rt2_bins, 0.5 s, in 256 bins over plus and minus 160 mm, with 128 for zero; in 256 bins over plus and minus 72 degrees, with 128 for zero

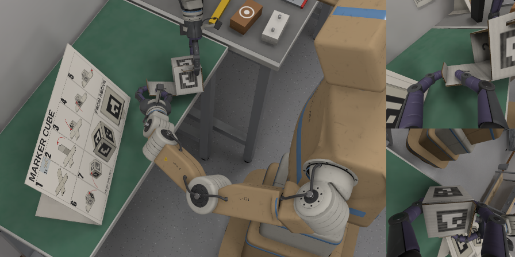R 469 -168 947, -25 56 -79, -36 70 61, 82, tips 0 -55 146, 0 43 146. L 569 -60 918, 41 -76 -51, -91 -36 -20, 22, tips 0 17 145, 0 -22 147. Base. Camera 148 745 2398, 16 -43 -89, -94 -34 0

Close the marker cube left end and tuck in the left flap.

0 128 128 128 128 128 128 120 128 128 128 128 128 128 123 126 128 126 133 132 247 128 121 126 128 136 125 128 128 128
